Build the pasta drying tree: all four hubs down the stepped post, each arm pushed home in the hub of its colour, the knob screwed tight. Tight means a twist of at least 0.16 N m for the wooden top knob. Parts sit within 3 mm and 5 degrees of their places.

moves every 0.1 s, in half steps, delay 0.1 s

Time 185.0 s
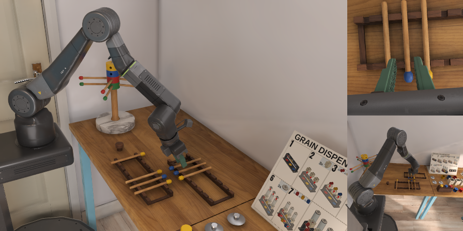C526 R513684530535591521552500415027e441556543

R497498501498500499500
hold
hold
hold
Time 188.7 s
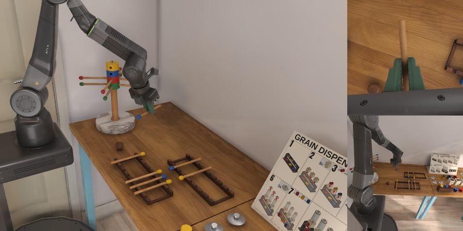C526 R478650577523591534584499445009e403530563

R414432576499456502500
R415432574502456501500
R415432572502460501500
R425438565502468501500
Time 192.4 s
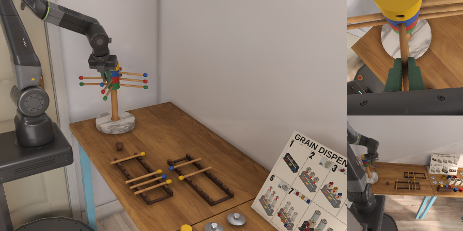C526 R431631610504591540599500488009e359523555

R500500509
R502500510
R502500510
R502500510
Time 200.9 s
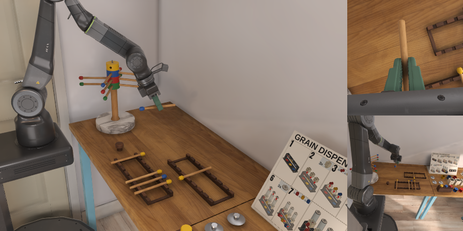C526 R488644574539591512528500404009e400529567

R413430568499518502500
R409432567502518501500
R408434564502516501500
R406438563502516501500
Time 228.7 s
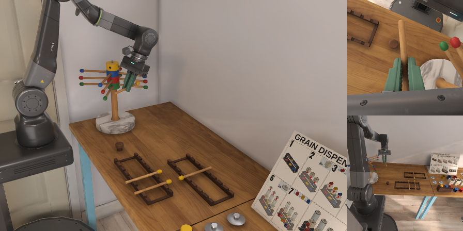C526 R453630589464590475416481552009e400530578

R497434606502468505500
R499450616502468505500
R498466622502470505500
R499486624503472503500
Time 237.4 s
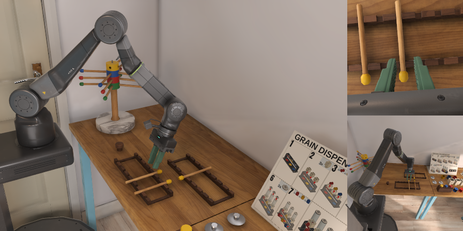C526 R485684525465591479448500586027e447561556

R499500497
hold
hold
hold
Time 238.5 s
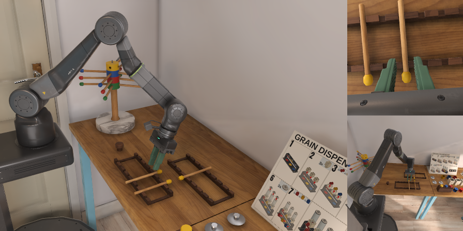C526 R485685525466591479448500586027e448561555

R472514485
R459530475
R451542472
R461538478
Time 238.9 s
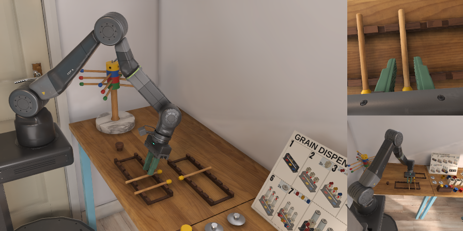C526 R479690521465591479448500586027e448561553

R476526489
R488512497
hold
hold
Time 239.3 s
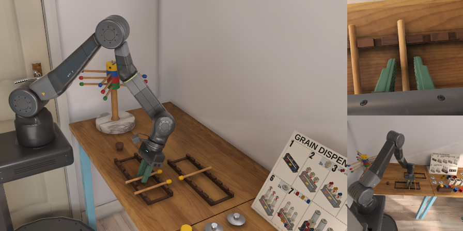C526 R474695518465591479448500586027e449563551

R500498500
R500498500500500500474
hold
hold
hold
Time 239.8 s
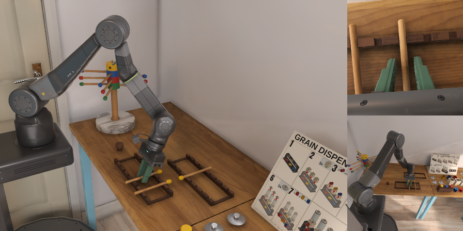C526 R475695518465591479448500586019e449564551

hold
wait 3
R497486501
R497470503
R491450511500494500500
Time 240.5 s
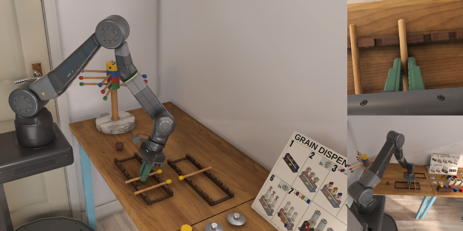C526 R475694518465591479448500586009e449563551

R485432524500486500500
R474414543500476500500
R466404557500468500500
R461402564501464498500
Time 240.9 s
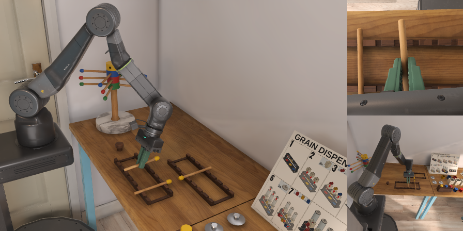C526 R472680523468592476440500580009e439552556

R460404565503462499500
R459408567502460501500
R458410569502458501500
R457414573502456501500
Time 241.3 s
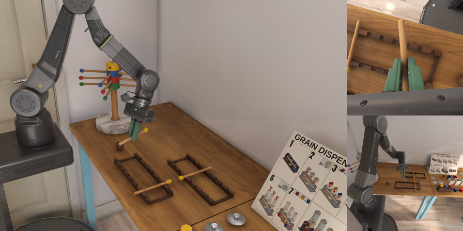C526 R463659537477592468419500559009e417536565

R457416573502454501500
R456420575500452500500
R455422576500452500500
R454426578502450501500
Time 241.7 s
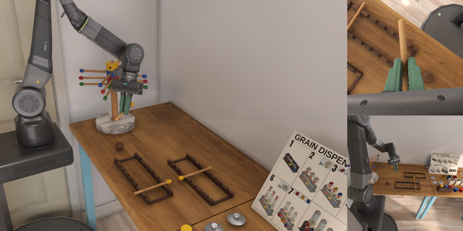C526 R454641553490592463404500528009e392527568

R453432580501448503500
R453438582499446502500
R450444583500446500500
R447452586502444501500
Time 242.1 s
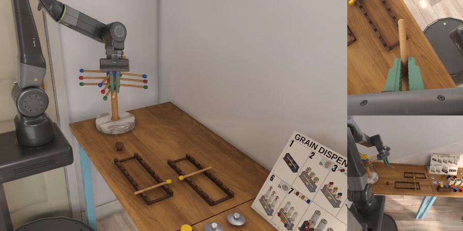C526 R444626571505592461401500489009e371523563

R444460587501442503500
R441468588499440502500
R439476589500440500500
R435486587500440500500
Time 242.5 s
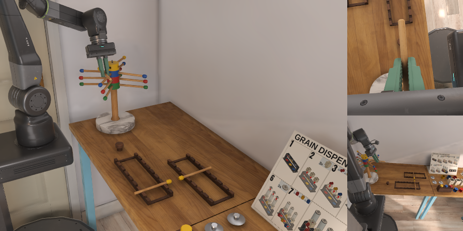C526 R432617589521592466415500448009e360523552

R432496588499440502500
R429504586499440502500
R428508584502444501500
R434510574502452501500
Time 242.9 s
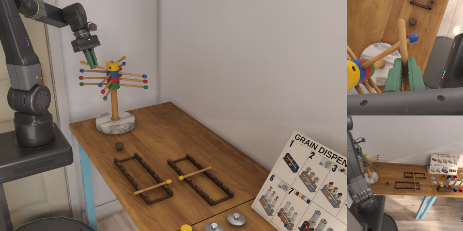C526 R417615607534591477446499416009e361524546

R445512561501460503500
R461510544501472503500
R476506529500484500500
R489502515500492500500
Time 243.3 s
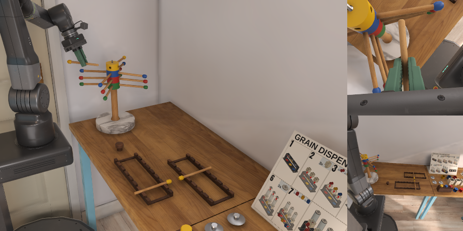C526 R405617620539591489474500404009e364524546

hold
hold
hold
hold
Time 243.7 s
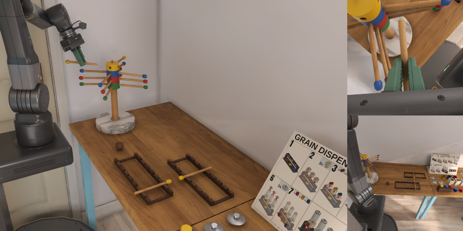C526 R404618622539591490477500403009e365523547

hold
R504502500
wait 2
R501500498
hold
R502500501
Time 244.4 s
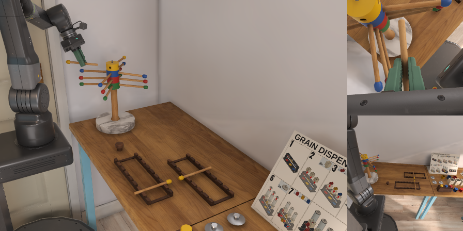C526 R404618622540591490477500403009e365523547

R505504513
R509510528
R517518551
R523522567502498501500
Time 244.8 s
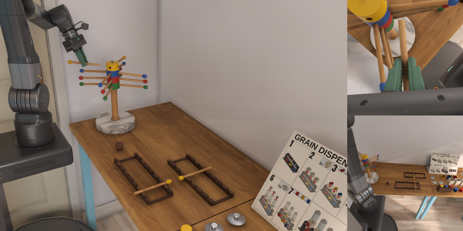C526 R405619626539591490477499403009e365523551

R520520559
R514512537
R511506516
R510500502
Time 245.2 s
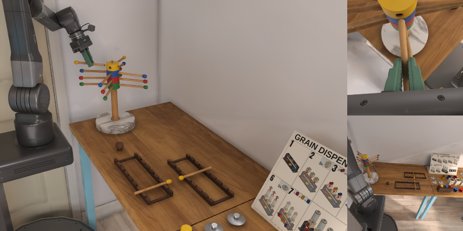C526 R409623637539592491478500402009e365523565

R511498496
R511498494
R511500496
R511500496
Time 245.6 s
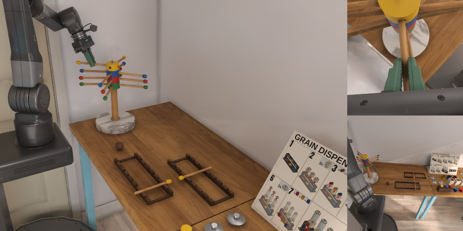C526 R411623637539592491478500402009e366523566

hold
hold
hold
hold
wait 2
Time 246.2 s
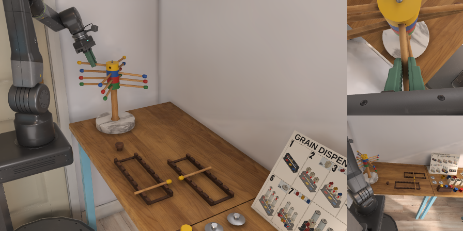C526 R412623636539592491478500402009e366523566

hold
R501500498
R506500496
R511498496
R511498496
R510500498
R510500498
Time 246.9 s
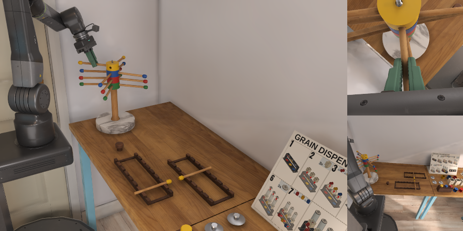C526 R414623636539592491478500402009e366523566

R508500497
hold
hold
R501500498500500500517
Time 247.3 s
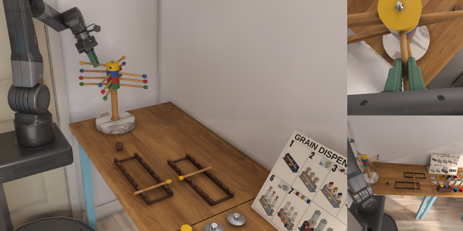C526 R415623636539592491478500402009e366523566

hold
hold
hold
hold
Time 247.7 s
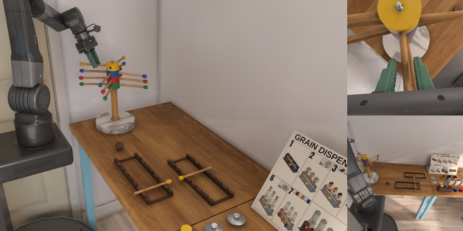C526 R415623635539592491478500402026e366523566

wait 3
R496488500
R489474500
R490466489500504500500
R497464472500510500500
R514466443500520500500
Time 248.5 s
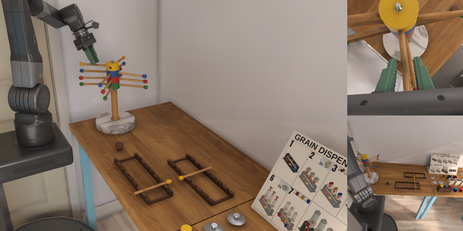C526 R414619635539592491477500403026e365523563

R533472416500530500500
R546480396500540500500
R553488386498546499500
R557498383498550499500
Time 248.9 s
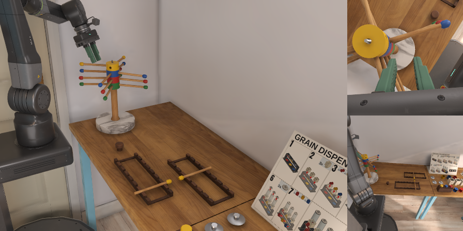C526 R420613619536592483457501410026e363523552

R558506385498552499500
R558516390498554499500
R560526395498556499500
R560538400498558499500
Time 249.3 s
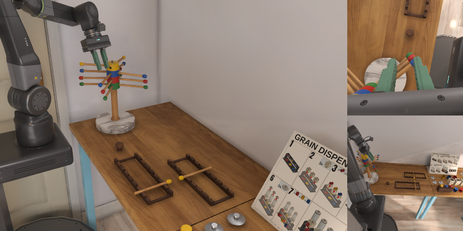C526 R432614594527592471426500432026e359523550

R562546405498558499500
R562554409498556499500
R562562416498556499500
R561570422500556500500
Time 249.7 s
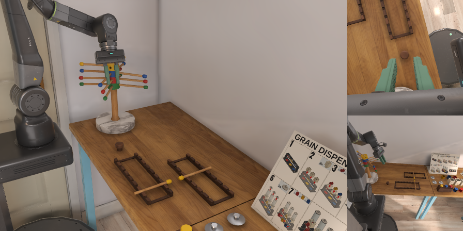C526 R445623573512592462405499469026e367523561

R559578426501556498500
R560582428499554497500
R559584432498552499500
R560588435498550499500
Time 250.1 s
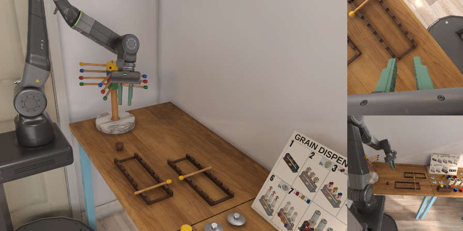C526 R457639557495592461401500510026e391526569

R560590435498550499500
R559588432498548499500
R558586429499546497500
R559582426501544498500
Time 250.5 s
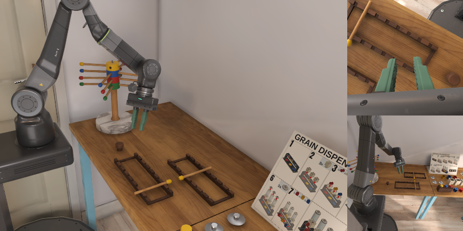C526 R470658543481591464411499546026e419538568

R559578421500542500500
R560572415498540499500
R559564412498538499500
R551552420499532497500
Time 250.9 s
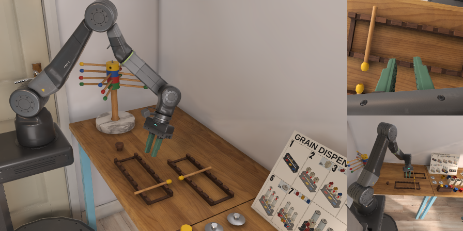C526 R484675526470591472431499572026e441554558

R543540432499526497500
R530524452498518499500
R517514471500510500500
R506506487
